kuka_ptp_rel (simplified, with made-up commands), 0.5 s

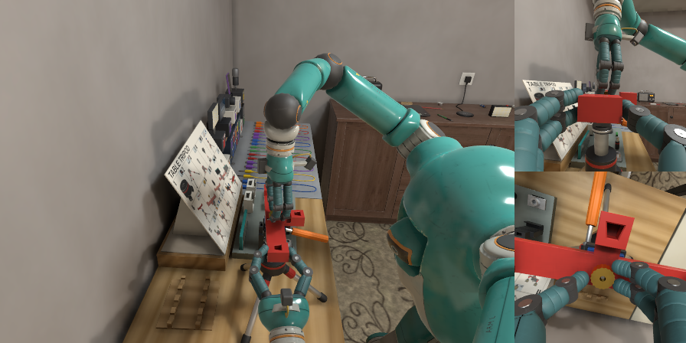R joints 142 46 -94 95 -59 81 145, 456 -3 297, 2 2 -100, -33 95 1, 25, tips 0 -21 145, 12 20 146, -12 21 146. L joints 98 83 -111 112 51 66 114, 446 126 279, 13 -94 33, -99 -14 -2, 35, tips 0 27 145, 12 -26 146, -12 -25 146. Torso joints 416. Base. Camera 453 655 747, 6 -88 -47, -100 -8 1

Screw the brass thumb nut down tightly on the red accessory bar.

R: PTP_REL {A1 -5.18, A2 0.02, A3 8.00, A4 -0.65, A5 -4.20, A6 5.20, A7 -43.37}
R: GRIP(28.1)
R: SET_thumb({thumb_x 0.0, thumb_y -2.6, thumb_z 0.1})
R: SET_index({index_x 0.0, index_y 1.4, index_z 0.1})
R: SET_middle({middle_x 0.0, middle_y 1.0, middle_z 0.1})
L: GRIP(20.7)
